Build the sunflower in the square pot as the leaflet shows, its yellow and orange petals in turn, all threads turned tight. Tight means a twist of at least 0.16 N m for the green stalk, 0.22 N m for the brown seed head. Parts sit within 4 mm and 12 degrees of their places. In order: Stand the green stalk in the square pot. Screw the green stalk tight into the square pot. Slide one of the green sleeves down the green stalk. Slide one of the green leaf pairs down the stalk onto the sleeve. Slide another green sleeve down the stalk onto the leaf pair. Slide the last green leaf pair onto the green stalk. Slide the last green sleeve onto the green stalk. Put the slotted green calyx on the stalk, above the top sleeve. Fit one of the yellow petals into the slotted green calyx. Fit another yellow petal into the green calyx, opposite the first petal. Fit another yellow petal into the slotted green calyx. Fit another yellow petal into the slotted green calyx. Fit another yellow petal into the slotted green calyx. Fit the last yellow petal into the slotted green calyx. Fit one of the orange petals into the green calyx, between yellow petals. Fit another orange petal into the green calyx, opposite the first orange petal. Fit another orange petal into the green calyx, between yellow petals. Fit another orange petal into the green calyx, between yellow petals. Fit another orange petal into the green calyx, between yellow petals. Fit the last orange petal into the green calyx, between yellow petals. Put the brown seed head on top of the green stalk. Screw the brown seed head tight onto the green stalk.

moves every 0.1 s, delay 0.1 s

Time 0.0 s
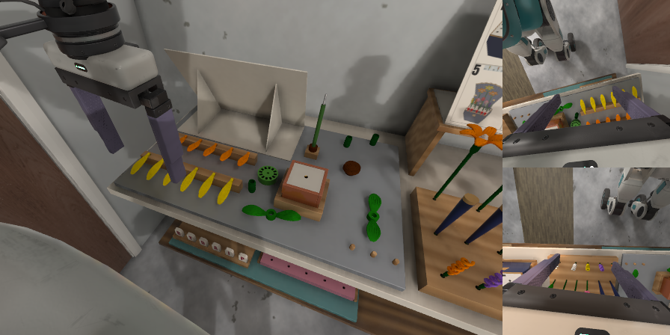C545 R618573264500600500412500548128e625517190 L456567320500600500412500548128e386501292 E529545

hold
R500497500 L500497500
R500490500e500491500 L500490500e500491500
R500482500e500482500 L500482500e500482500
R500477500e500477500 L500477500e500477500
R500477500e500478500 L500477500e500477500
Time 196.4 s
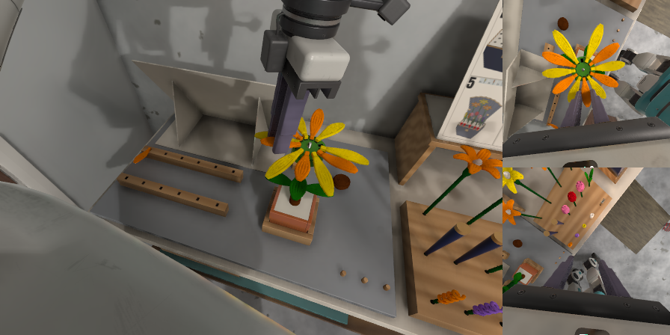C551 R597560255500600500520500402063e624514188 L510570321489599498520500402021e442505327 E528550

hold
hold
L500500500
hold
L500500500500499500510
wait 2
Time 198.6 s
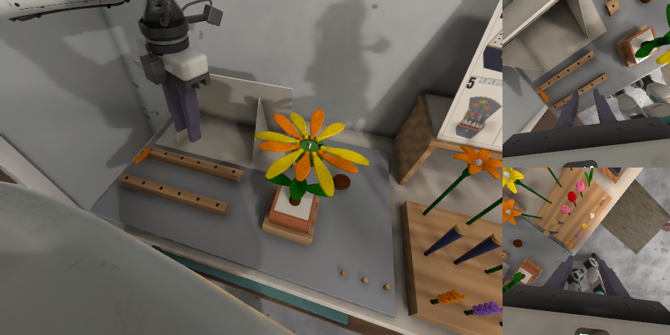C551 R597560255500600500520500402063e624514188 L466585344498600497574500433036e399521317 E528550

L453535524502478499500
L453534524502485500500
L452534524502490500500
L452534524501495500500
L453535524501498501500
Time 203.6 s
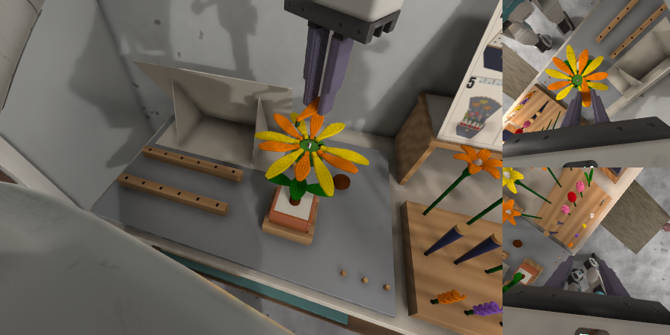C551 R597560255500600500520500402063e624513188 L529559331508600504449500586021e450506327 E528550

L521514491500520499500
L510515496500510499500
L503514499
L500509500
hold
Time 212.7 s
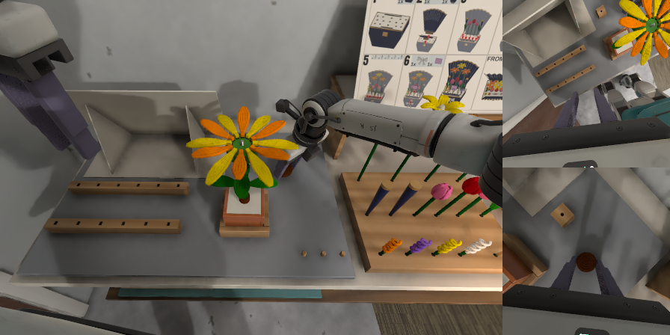C550 R524636362484597520579500561047e576548290 L438561310500600500594500465038e375507271 E511550

R500457502500491500500
R500448501500485500500
R501441502500480500500
R501440502499478500500
R500440500499477500500
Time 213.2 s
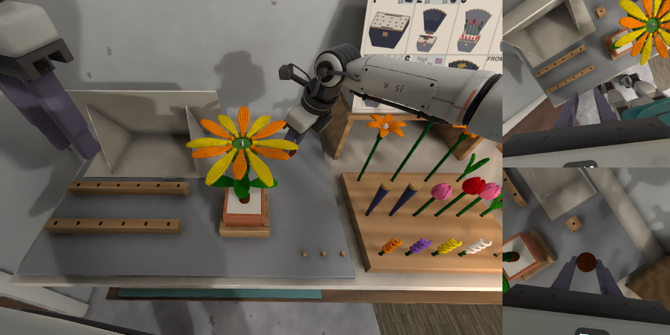C550 R524612363480596517564499577047e580537290 L438561310500600500594500465038e375507271 E511550

R497440497499474500500
R494442491500471500500
R491446485500470500500
R487454479500468499500
R484460472500467499500
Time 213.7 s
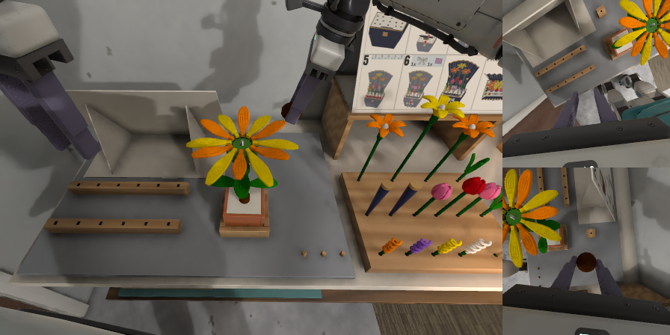C550 R522580360474596505519500598047e575524291 L438561310500600500594500465038e375507271 E511550

R478465464500463500500
R474468459499460500500
R471474462499459500500
R470481467499460500500
R474495476499468500500
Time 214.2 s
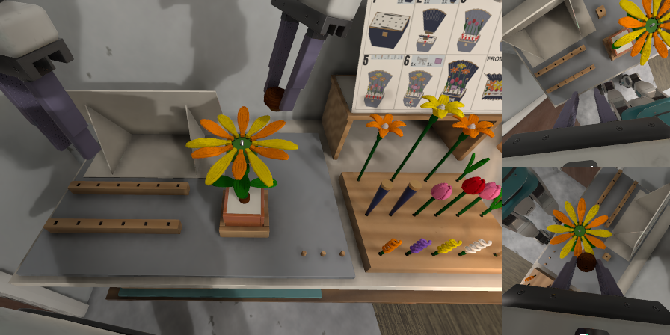C550 R509561341477597488450499587047e566515290 L438561310500600500594500465038e375507271 E511550

R481507486500477500500
R490514494500487500500
R496515498500495500500
R499510500
hold
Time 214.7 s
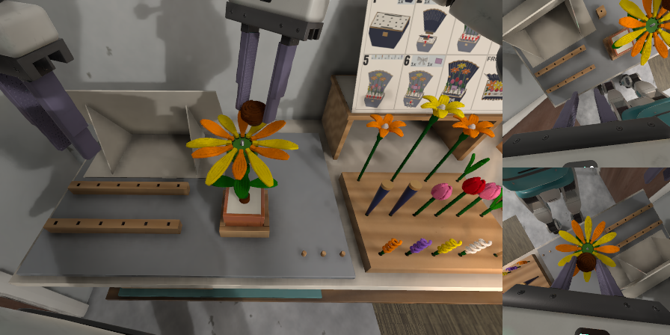C550 R501564334484597479421500562047e558516291 L438561310500600500594500465038e375507271 E511550

hold
hold
hold
R495500493
R490501487
R488503485
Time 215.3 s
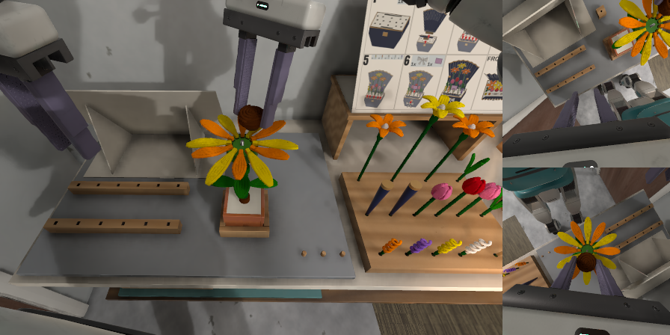C550 R499565332484597480421500562047e559517291 L438561310500600500594500465038e375507271 E511550

R489505486
R493507492e503500500
R498509497
R500509500
R500508500
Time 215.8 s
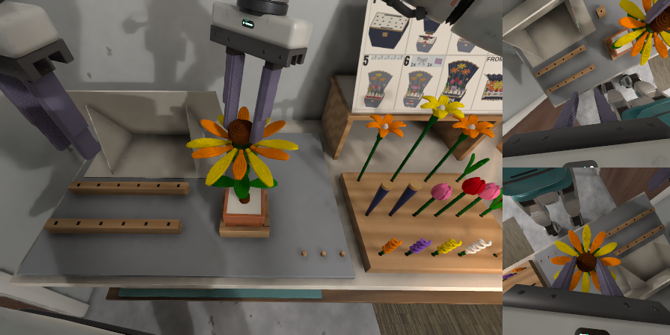C550 R495569327484597480421500562047e561518291 L438561310500600500594500465038e375507271 E511550

R500505500
hold
hold
R500501500500522500500 L500500500
R500501500500544500500
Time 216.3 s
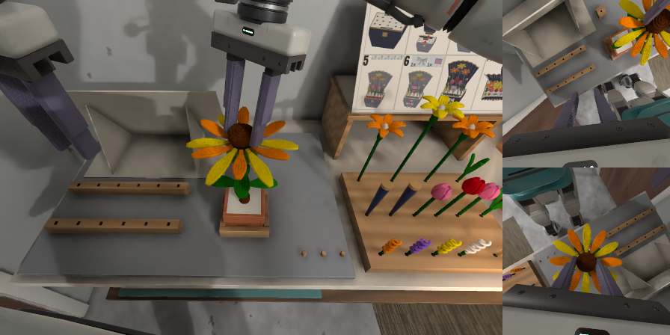C550 R495570327483597480424500565047e561519292 L438561310500600500594500465038e375508271 E511550

R500501500500551500500
R500501500500551500500
R500501500500552500500
R500501500500552500500e514482491
R500501500500552500500
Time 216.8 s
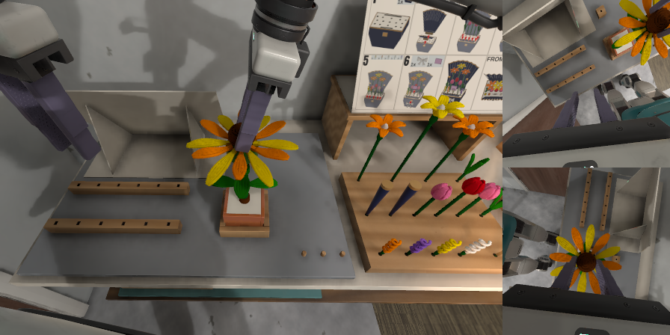C550 R495570327474597503510500600047e576515288 L438561310500600500594500465038e375508271 E511550

R500501500500552500500
R500501500499552500500
R500501500499552500500e482474493
R499501500500552500500
R499501500500552500500
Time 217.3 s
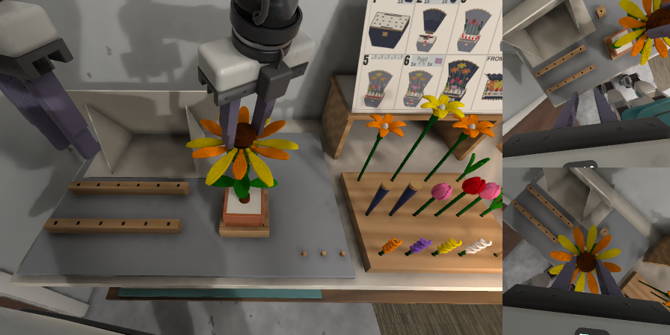C550 R495570327485597521583500556047e574502284 L438561310500600500594500465038e375507271 E511550

R500501501499552500500
R500501501500552500500
R500501500500552500500
R500501500500552500500
R500501500500552500500
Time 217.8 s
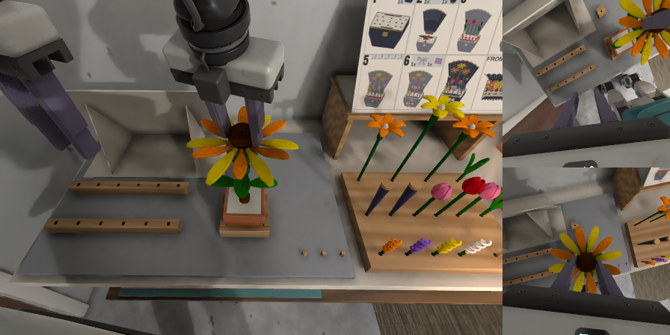C550 R495570327512597523589500453047e557494282 L438561310500600500594500465038e375507271 E511550

R500501500500549500500e472510503
R499501500500531500500
hold
R500501500
hold
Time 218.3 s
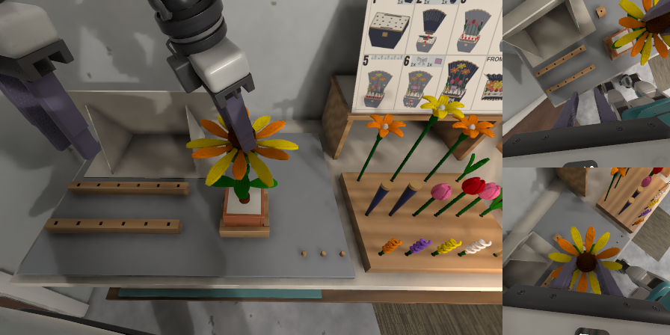C550 R495570327523597513549500413047e545497282 L438561310500600500594500465038e375507271 E511550

R500501500500500500510
R500501500500500500509
hold
hold
hold
hold
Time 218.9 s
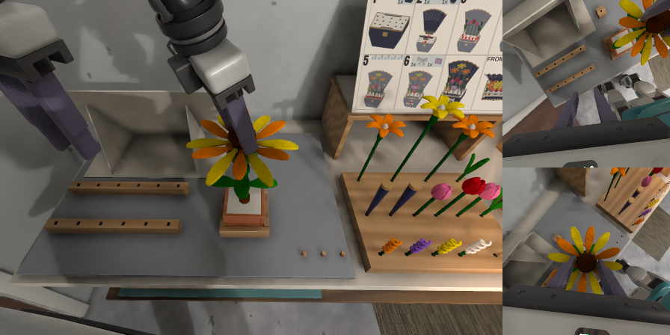C550 R495571327523597513549500413056e545497282 L438561310500600500594500465038e375507271 E511550

R499499500500496501500
R500500501499476501500
R500500500498455502500
R501500500497446502500
R500500500497445501500
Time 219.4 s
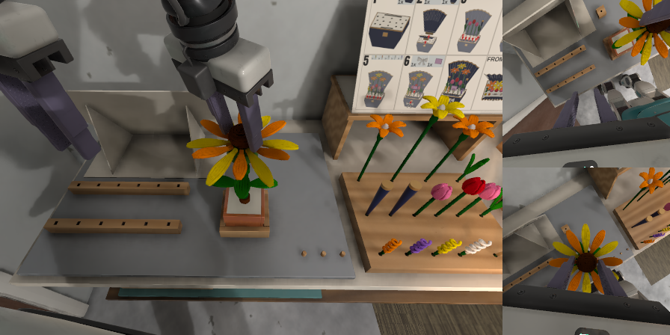C550 R495570327516597518576500435056e552496282 L438561310500600500594500465038e375508271 E511550

R500500500497445501500
R500500500497444500500
R500500500497444500500
R500500500497444499500
R500500500498444498500
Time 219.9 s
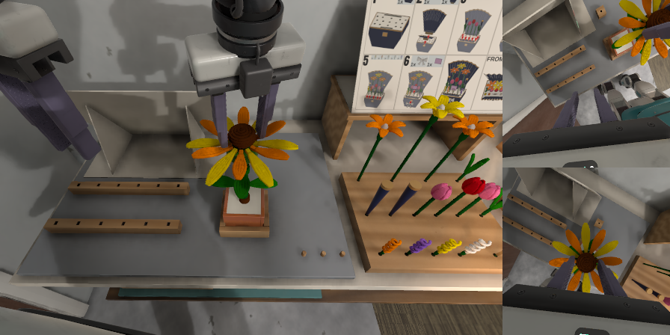C550 R495570327492598516590500544056e568503286 L438561310500600500594500465038e375508271 E511550

R500500500498444498500
R500500500498444497500
R500501500499444497500
R499501500500444497500
R500500500500444497500
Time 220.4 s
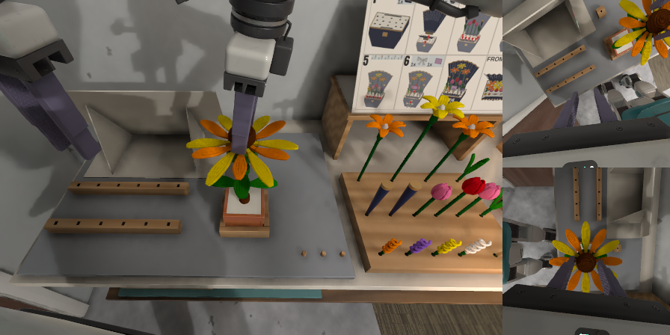C550 R495570327487599501506500600056e569512289 L438561310500600500594500465038e375507271 E511550

R500500500501444497500
R500500500502445497500
R500500500502445498500
R500500500502444498500
R500500500503444498500
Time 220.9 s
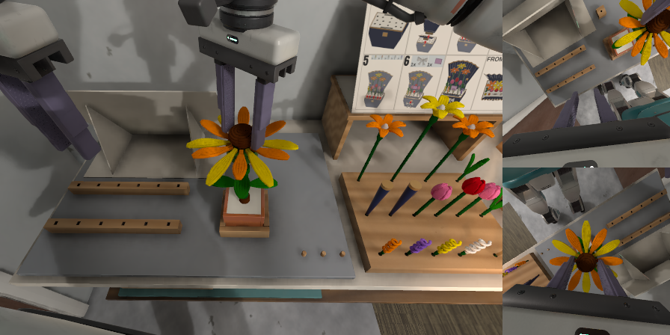C550 R495570327495600494417500555056e561516291 L438561310500600500594500465038e375507271 E511550

R500500500503444499500
R500500500503444500500
R500500500503444501500
R500500500503444501500
R500500500503448501460
